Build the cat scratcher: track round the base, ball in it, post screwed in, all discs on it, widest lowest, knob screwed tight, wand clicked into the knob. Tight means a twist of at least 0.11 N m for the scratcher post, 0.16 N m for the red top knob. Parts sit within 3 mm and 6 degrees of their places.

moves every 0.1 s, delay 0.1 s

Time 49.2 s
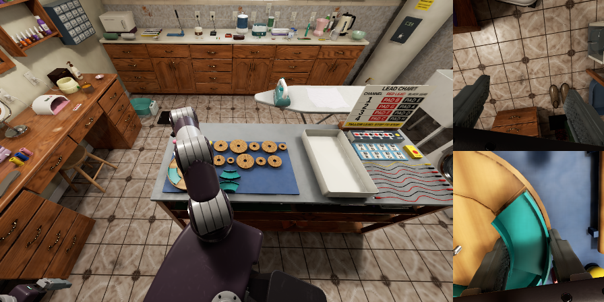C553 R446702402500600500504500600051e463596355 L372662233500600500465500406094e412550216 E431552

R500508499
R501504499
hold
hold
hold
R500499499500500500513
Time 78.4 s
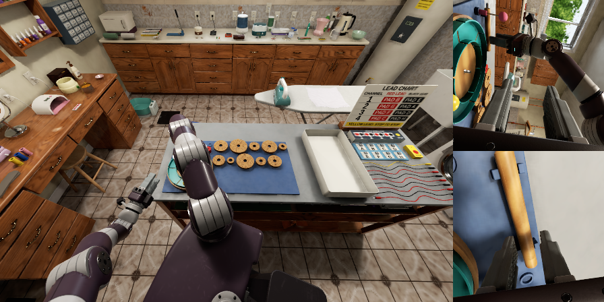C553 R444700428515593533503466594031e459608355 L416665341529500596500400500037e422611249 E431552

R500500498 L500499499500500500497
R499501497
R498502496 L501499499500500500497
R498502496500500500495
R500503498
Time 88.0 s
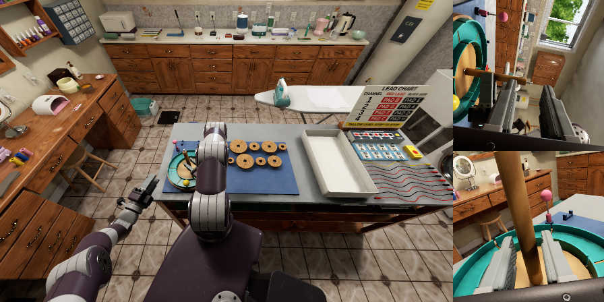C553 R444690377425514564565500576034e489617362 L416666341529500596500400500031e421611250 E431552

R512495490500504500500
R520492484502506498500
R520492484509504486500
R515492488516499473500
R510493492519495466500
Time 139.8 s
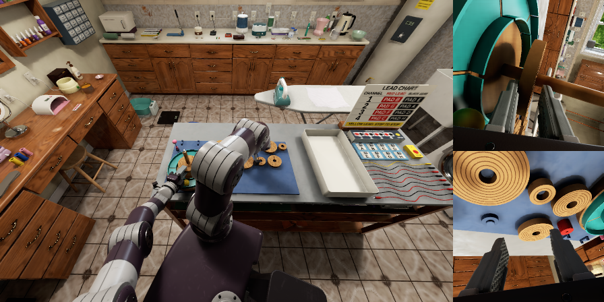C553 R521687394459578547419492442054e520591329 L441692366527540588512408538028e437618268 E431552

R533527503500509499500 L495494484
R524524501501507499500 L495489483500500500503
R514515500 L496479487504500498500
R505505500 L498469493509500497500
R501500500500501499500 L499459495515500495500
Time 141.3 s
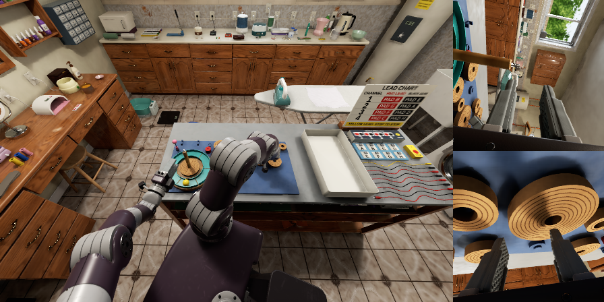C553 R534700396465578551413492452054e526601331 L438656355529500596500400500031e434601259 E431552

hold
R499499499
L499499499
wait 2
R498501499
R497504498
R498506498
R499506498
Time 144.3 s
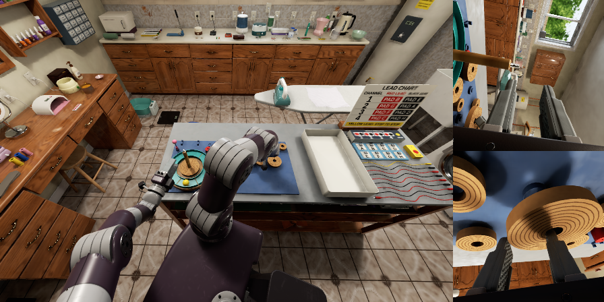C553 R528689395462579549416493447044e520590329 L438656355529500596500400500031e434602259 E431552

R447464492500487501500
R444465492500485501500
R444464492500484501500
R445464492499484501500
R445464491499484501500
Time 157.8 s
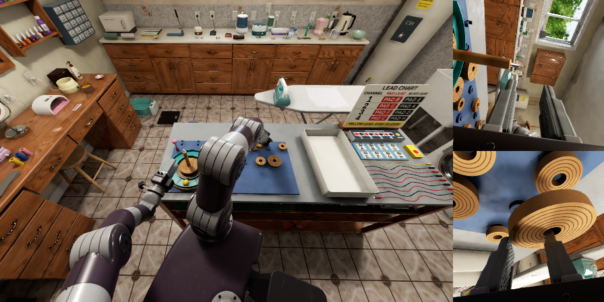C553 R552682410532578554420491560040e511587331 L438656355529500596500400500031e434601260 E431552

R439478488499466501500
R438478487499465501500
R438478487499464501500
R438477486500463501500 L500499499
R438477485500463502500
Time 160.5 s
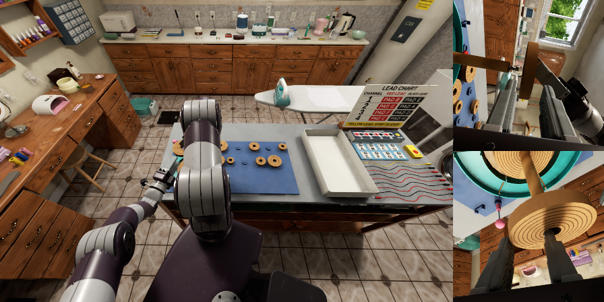C553 R445654384440579516463491407040e485564321 L440657362529500596500400500028e436605263 E431552

L505500516500500500497
R501498498 L504499509
hold
L500499500
L500499499
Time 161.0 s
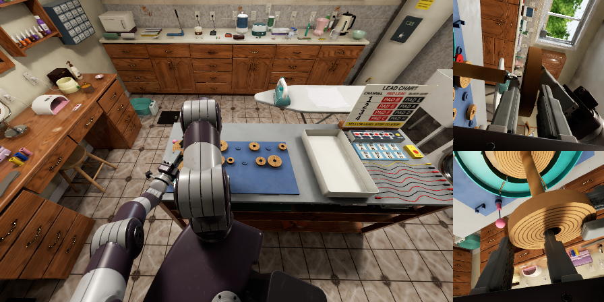C553 R445654384440579516463492407040e485564321 L442657368530500596500400500025e437608265 E431552

L500499499500500500497
hold
L501499498500500500497
L501499498
L501499499501500500497
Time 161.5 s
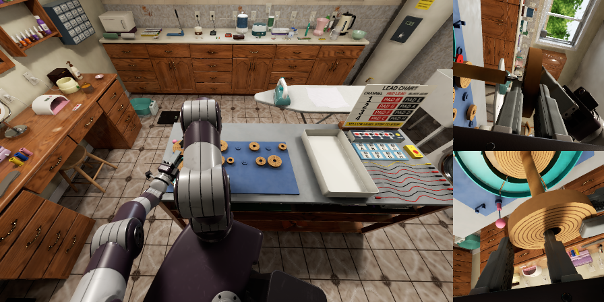C553 R445654384440579516463492407040e485564321 L442657368530500596500400500019e437608265 E431552

L500499499
L500499499500500500497
hold
R500499498500500500510
hold
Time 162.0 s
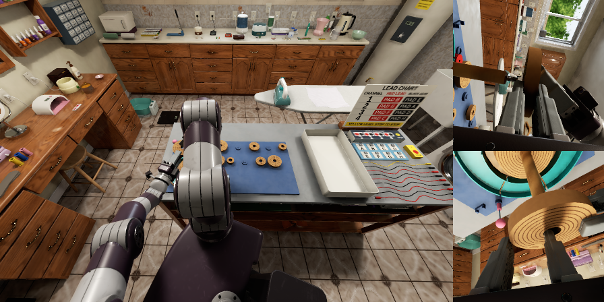C553 R445654384441579517463492407042e485564321 L442657368530500596500400500016e437608265 E431552

hold
hold
L501500498
L501505499
L502511500
L501512500
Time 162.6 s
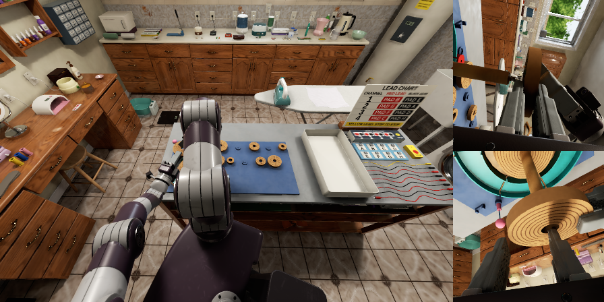C553 R445654384441579517463492407050e485564321 L442660369530500596500400500015e437611266 E431552

L501509499
L500504498
hold
hold
hold
L501501498500500500495
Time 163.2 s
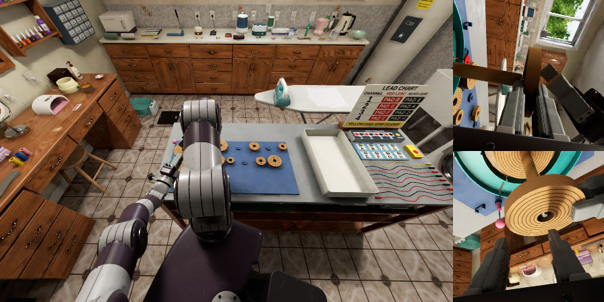C553 R445654384441579516463492407050e485564321 L442662369530500596500400500015e437613266 E431552

L501503498
L501504498
L500504499
L500503499
hold
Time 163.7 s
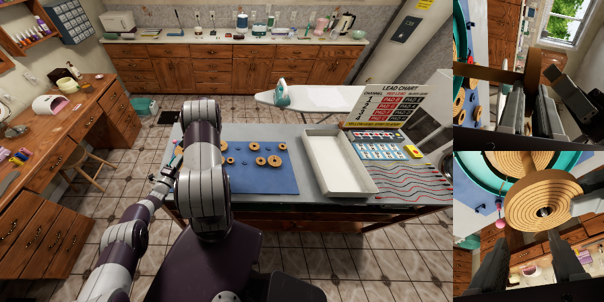C553 R445654384441579516463492407050e485564321 L442665369530500596500400500015e437615266 E431552

hold
R508493504 L501506498
R516489512 L501515498
R525493521500502500500 L501523499
R532501527500505500497 L500528499
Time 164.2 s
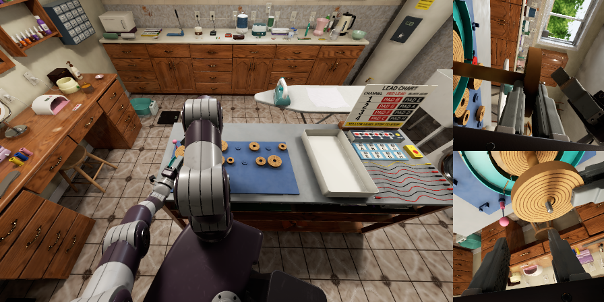C553 R450651388441579517463492407050e487564324 L442669369530500595500400500015e437621267 E431552

R537513532500507500500 L500528499
R539523534500509500500 L500523498
R538533532500511500500 L500516498
R536539529501512500500 L500510498500499500513
R534542528501512500500
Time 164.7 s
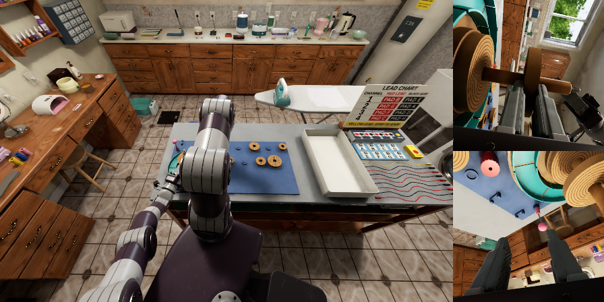C553 R469663405443579524450490414047e496577337 L442682368530500596500400500020e437633266 E431552

R533544528501512499500 L501502498499500501500
R532544527501512499500 L501506498491500503500
R532543526501512500500 L500513497482500505500
R529539524501510500500 L500515497478501507500
R525535520501508500500 L500515495479501507500
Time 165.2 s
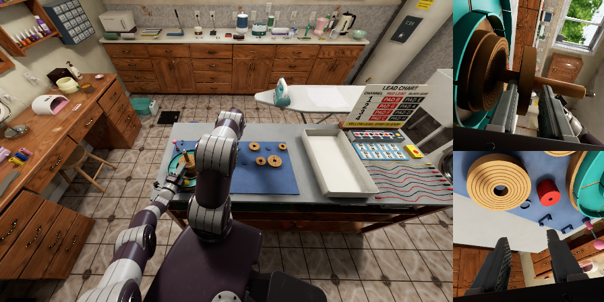C553 R487687420449578535434489426047e505599348 L442687368529518594505402517028e437624267 E431552

R519530515501507499500 L498509491487500504500
R513524510501505499500 L496501487495500502500
R507513505 L495493484
L496486484500500500503
R500499499501501500500 L497476487504500498503
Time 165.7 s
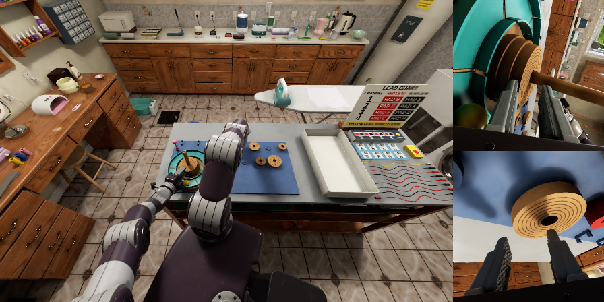C553 R494699427452579539429490431047e507610351 L440688362527535590510406533029e435614266 E431552

L498467491508500497500
L499460492512500496500
L499456492515500495500
R500498499 L498456492516501495500
L498459492515501496500
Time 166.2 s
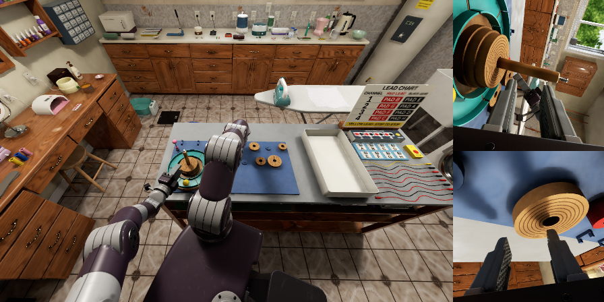C553 R494700427452578539428490431047e507610351 L439670357528516595504401515031e434604262 E431552

L498465493512500497500
L499472494509500497500
L500484496
L500493498
hold
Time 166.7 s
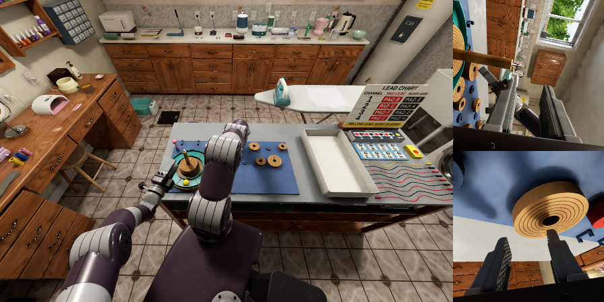C553 R494699427452578539428490431047e507610352 L438656355529500596500400501031e434600260 E431552

hold
R498500497
R496502496
R497504497
R499506498
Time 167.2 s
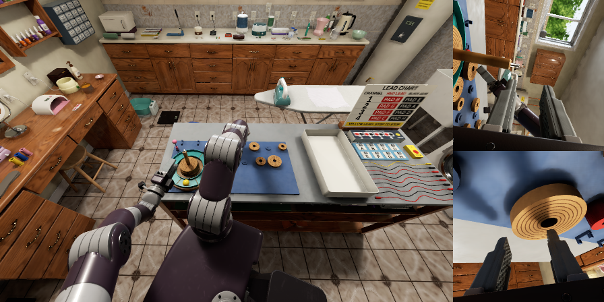C553 R493700426452578539428490431047e507611351 L438656355529500596500400500031e434600260 E431552

R500506499
R500505499
hold
hold
hold
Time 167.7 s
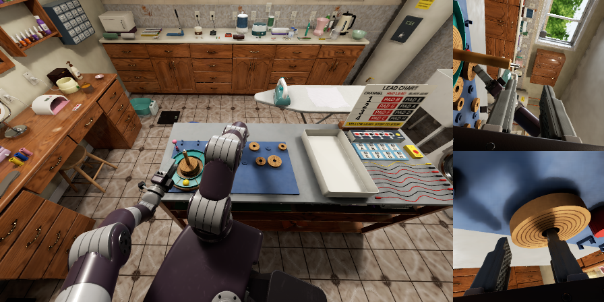C553 R493703426452578539428490431047e507613352 L438656355529500596500400500031e434600260 E431552

R500499498500500500497
hold
R500499499
R500499499500500500497
hold
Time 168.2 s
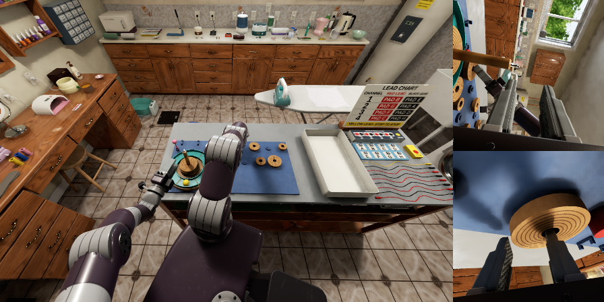C553 R493703426452578539428490431041e507613352 L438656355529500596500400500031e434600260 E431552

hold
R500498499500500500497
hold
R500499498500500500497
R500499498
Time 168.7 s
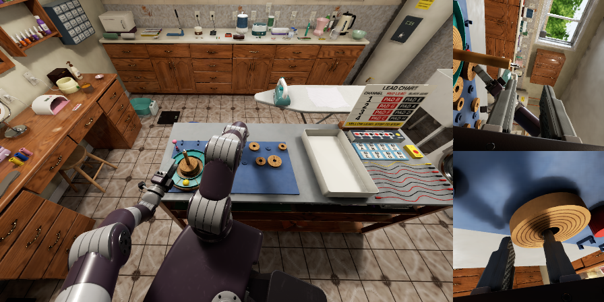C553 R493703426452578539428490431035e507613352 L438656355529500596500400500031e434600260 E431552

R500499498500500500497
R500499499
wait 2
R500485499
R498470497
R493457492500498500500
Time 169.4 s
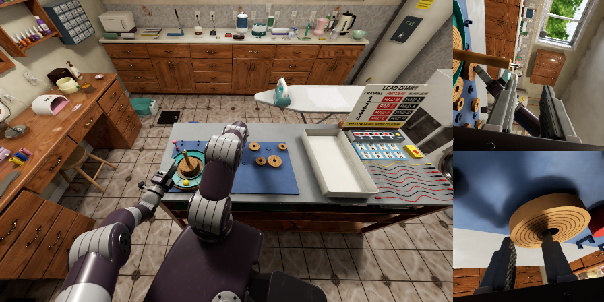C553 R493699426452578539428490431034e506608350 L438656355529500596500400500031e434600260 E431552

R485452485500496500500
R476449478500494500500
R470449473500493500500
R467449470499492500500
R466450469499491501500
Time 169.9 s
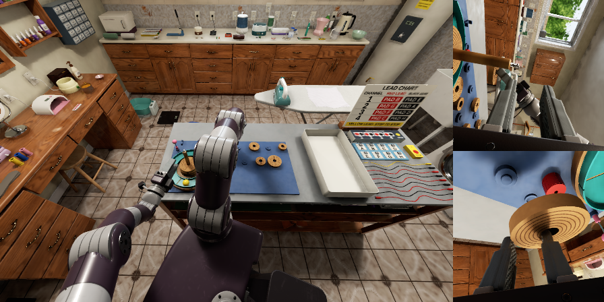C553 R482674416450578536434491426034e499583340 L438656355529500596500400500031e434601260 E431552

R463453466499490501500
R460457464499489501500
R457468460499487501500
R455479458499486501500
R459489462499487500500
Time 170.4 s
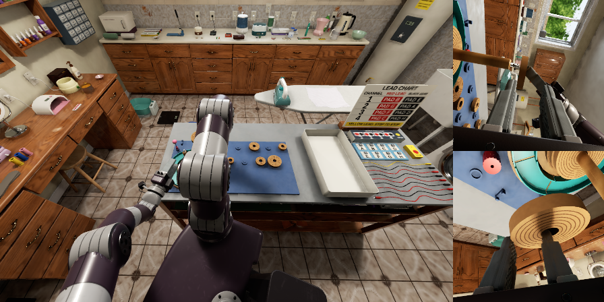C553 R461654398443578525449491415034e490566326 L438656355529500596500400500031e434601260 E431552

R465496467499489500500
R473501474499491501500e491494495 Le500500499
R481504480499493501500
R491503489
hold
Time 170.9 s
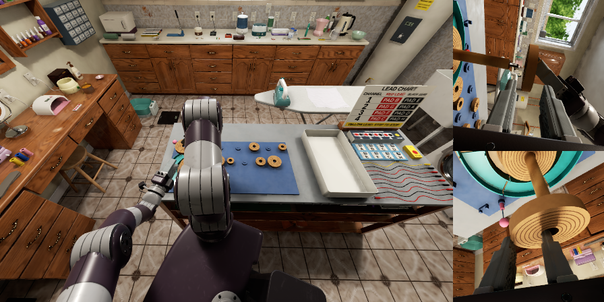C553 R446655384440579515463490408034e485565322 L438657355529500596500400500031e434602260 E431552

R500498498
hold
L501499501
R500498499501500500500 L504499512
R500498499502500500500 L507499523500500501497
R501499499502500499500 L509500526
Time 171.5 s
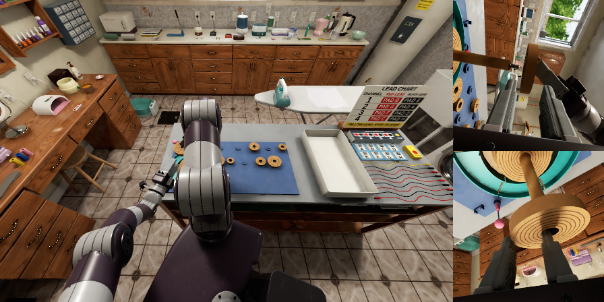C553 R445654384440578516463491407034e485564321 L439657359529500596500400500030e435604263 E431552

L508500524500500500497
L507499518
L504498511
R500498498 L502498505
L501499500
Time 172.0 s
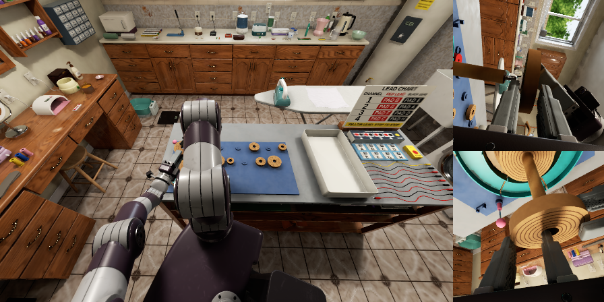C553 R445654384441579517463492407034e485564321 L442657370530500596500400500025e437609266 E431552

hold
L500499498500499500497
hold
L501499499
L501499499500501500497
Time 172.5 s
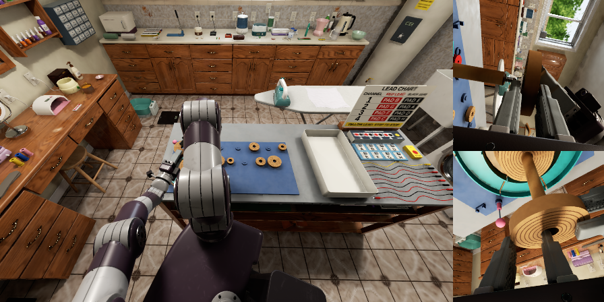C553 R445654384441579517463492407034e485564321 L442657370529500596500400500022e437609266 E431552

hold
L500499499501500500497
hold
L501499498500500500497
hold
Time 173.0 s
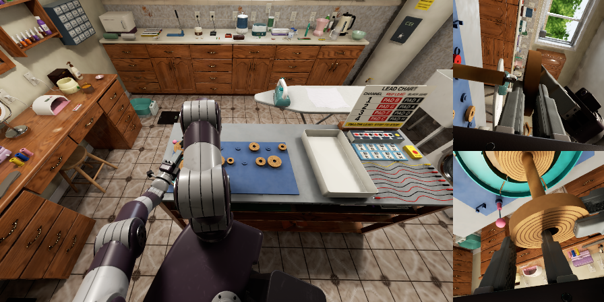C553 R445654384441579517463492407034e485564321 L442657370529499596500400499016e437609266 E431552

hold
R500499499501500500511
hold
hold
R501499498 L500498499
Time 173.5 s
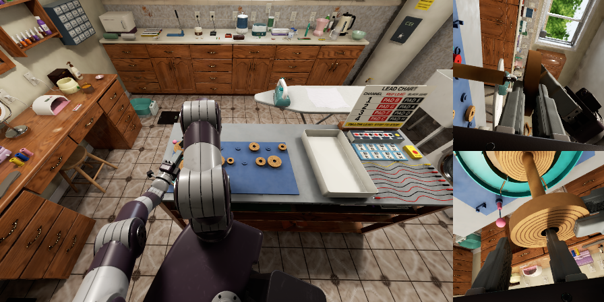C553 R445654384441579517463493407045e485564321 L442657370529500596500400500016e437609266 E431552

L500500499
L500506498
L500511498
L500512498
L500510498
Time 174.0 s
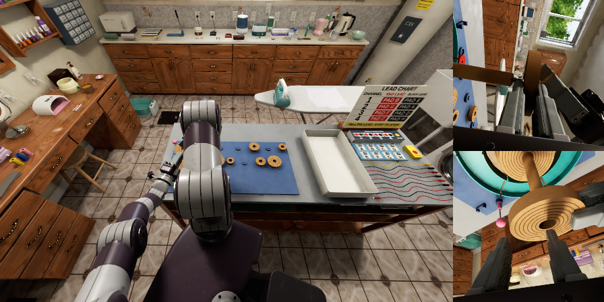C553 R445654384441579517463493407045e485564320 L442661370529500596500400500015e437613266 E431552

hold
hold
hold
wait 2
L501502499500500500495
L501504498
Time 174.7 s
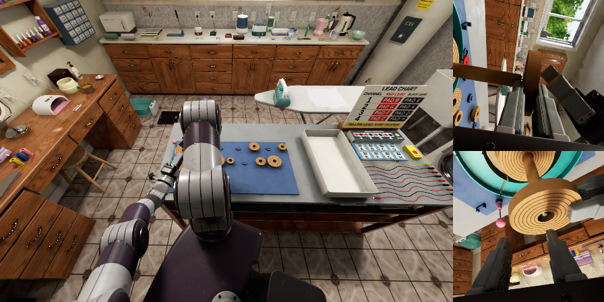C553 R445654384441579517463493407045e485564321 L442663370529500596500400500015e437614266 E431552

L501505498
L501505499
L501503499
hold
hold
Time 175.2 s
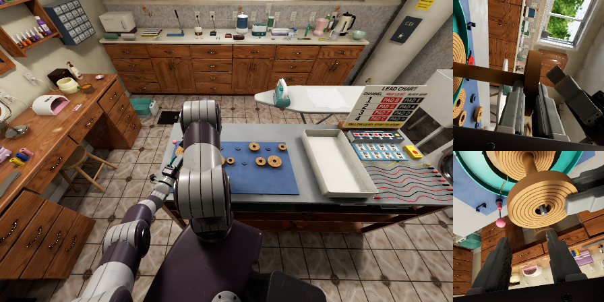C553 R445654384441579517463493407045e485564320 L443666369529500596500400500015e437617266 E431552

R511493499500503500500 L500506498
R524489500500506499500 L500515499
R541495501498506491500 L501523498
R555504501496505482540 L501527498
R564513501496504477540 L500527499
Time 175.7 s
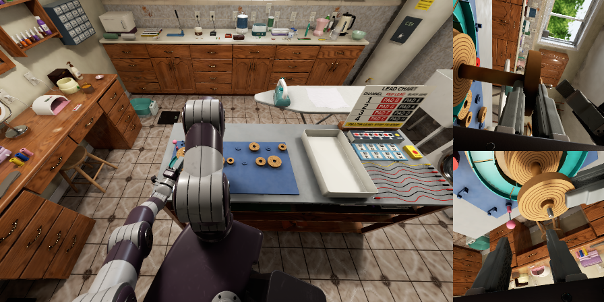C553 R461653385453586520455496411060e489560319 L442675370530500596500400500015e437626267 E431552

R568519502497503475533 L500523499
R569522502499503475500 L500516498
R568524502501503475500 L500510498500499501513
R567525502503504477500
R566525503506507481500 L500501498499500500500
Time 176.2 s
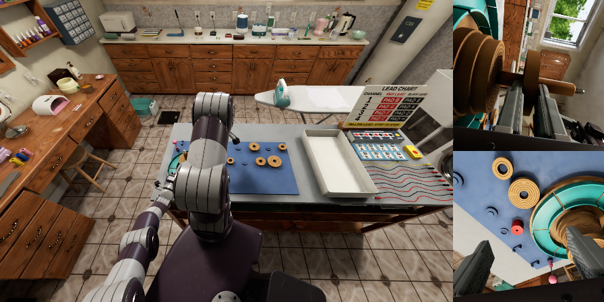C553 R494664386490598520452512413093e494561324 L442683369529500596501400500028e437634266 E431552

R563524504513518488500 L500506496490500503500
R558522505519527495500 L499512493482500506500
R553518505521528499500 L498508490486500505500
R550516504520526499500 L497503489494500502500
R547514503519523499500 L497499489
